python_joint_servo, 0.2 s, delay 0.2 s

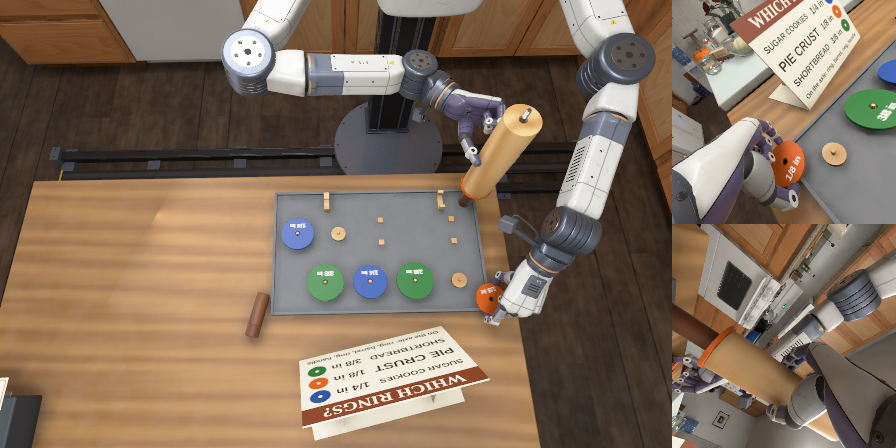R joints 80 32 -98 124 -20 -49 9, 545 59 211, 99 13 0, -13 99 1, 53, tips 15 13 124, 24 81 125, 6 81 125, -10 42 56, -22 42 51. L joints 81 13 -94 39 98 -41 4, 774 80 20, -6 -19 -98, -94 35 -1, 39, tips 15 -9 120, 16 -84 119, 6 -44 71, -10 -40 63, -21 -39 57. Torso joints 701. Base. Camera 920 -243 880, -35 1 -94, 3 100 0
right.servo_j([1.389, 0.561, -1.705, 2.157, -0.356, -0.848, 0.150])
right.gripper.move(0.053)
right.move_thumb(0.015, 0.013, 0.124)
right.move_index(0.024, 0.081, 0.125)
right.move_middle(0.006, 0.081, 0.125)
right.move_ring(-0.010, 0.042, 0.056)
right.move_little(-0.022, 0.042, 0.051)
left.servo_j([1.411, 0.233, -1.636, 0.672, 1.708, -0.719, 0.076])
left.gripper.move(0.039)
left.move_thumb(0.015, -0.009, 0.120)
left.move_index(0.016, -0.084, 0.119)
left.move_middle(0.006, -0.044, 0.071)
left.move_ring(-0.010, -0.040, 0.063)
left.move_little(-0.021, -0.039, 0.057)
torso.move(0.701)
base.move(0.000, 0.000, 0.000)

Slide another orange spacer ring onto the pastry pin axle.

right.servo_j([1.386, 0.560, -1.706, 2.155, -0.357, -0.846, 0.152])
right.gripper.move(0.038)
right.move_thumb(0.021, 0.054, 0.112)
right.move_index(0.022, 0.059, 0.122)
right.move_middle(0.006, 0.062, 0.121)
right.move_ring(-0.011, 0.043, 0.056)
right.move_little(-0.021, 0.041, 0.052)
left.servo_j([1.413, 0.234, -1.636, 0.672, 1.708, -0.722, 0.076])
left.gripper.move(0.024)
left.move_thumb(0.017, -0.031, 0.115)
left.move_index(0.017, -0.063, 0.114)
left.move_middle(0.006, -0.044, 0.067)
left.move_ring(-0.010, -0.040, 0.059)
left.move_little(-0.021, -0.040, 0.053)
